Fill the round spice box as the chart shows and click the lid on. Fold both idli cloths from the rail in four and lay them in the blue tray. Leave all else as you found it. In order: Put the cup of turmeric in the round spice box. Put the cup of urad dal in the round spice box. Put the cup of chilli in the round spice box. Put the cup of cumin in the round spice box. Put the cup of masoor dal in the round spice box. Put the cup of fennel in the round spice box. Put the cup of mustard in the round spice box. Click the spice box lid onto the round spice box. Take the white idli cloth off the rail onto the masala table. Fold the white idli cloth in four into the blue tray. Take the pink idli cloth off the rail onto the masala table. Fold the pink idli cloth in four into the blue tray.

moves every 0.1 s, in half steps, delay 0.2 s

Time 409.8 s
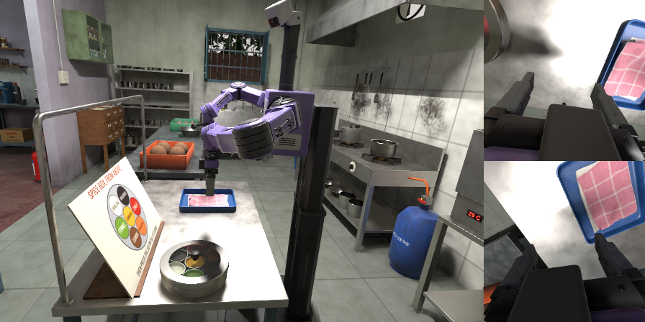C516 R469589580504600499484499401094e500508653 L479599489496600499486500599094e514531413

hold
hold
hold
hold
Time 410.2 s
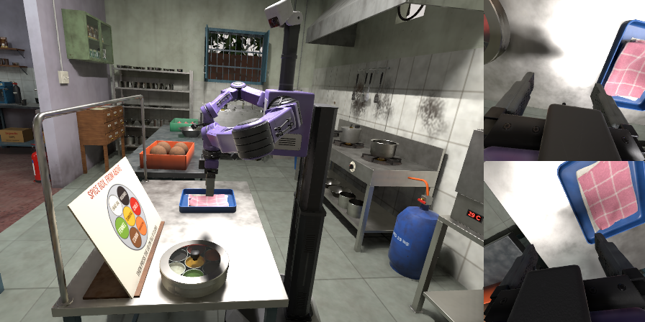C516 R469589580504600499484500401094e500508653 L479599489496600499486500599094e514531413

hold
hold
hold
hold
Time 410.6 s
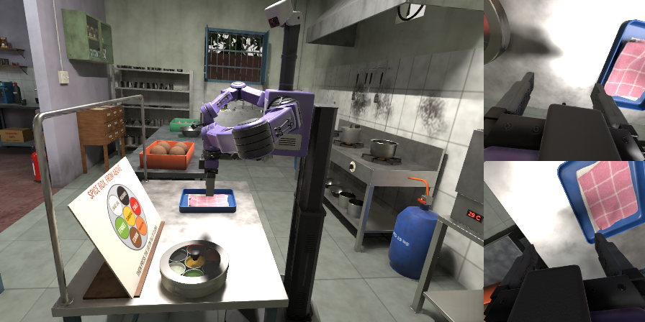C516 R469589580504600499484500401094e500508653 L479599489496600499486500599094e514531413

done
